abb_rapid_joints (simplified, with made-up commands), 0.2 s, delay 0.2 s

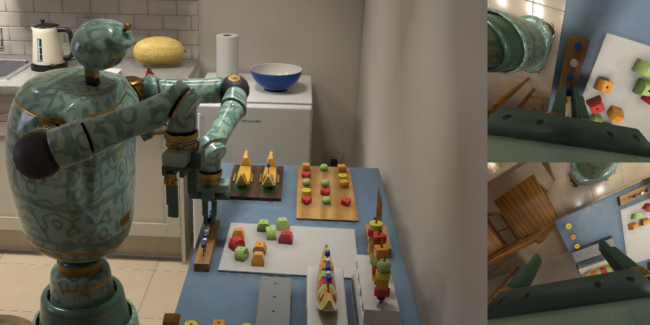R joints 136 61 -105 102 157 -130 87, 454 -344 1129, 0 0 -100, 0 100 0, 110. L joints 104 26 -112 121 107 -83 39, 376 80 869, 0 -1 -100, 98 17 -1, 11. Torso joints 286. Base. Camera 901 -1559 1721, -23 90 -37, 97 25 1
T_ROB_R: MoveAbsJ [136.0,61.5,-105.3,101.7,156.9,-129.6,86.9], v10, fine, tool0;
T_ROB_R: g_MoveTo 110.0;
T_ROB_L: MoveAbsJ [103.5,26.2,-111.8,120.6,106.9,-83.2,38.9], v10, fine, tool0;
T_ROB_L: g_MoveTo 11.0;
Set_torso [286.3];
Set_base [0.0,0.0,0.0];

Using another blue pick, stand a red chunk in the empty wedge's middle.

T_ROB_R: MoveAbsJ [136.0,61.5,-105.3,101.6,156.8,-129.5,86.8], v10, fine, tool0;
T_ROB_L: MoveAbsJ [109.9,25.1,-108.3,115.9,118.6,-87.1,33.5], v200, fine, tool0;
T_ROB_L: g_MoveTo 8.8;
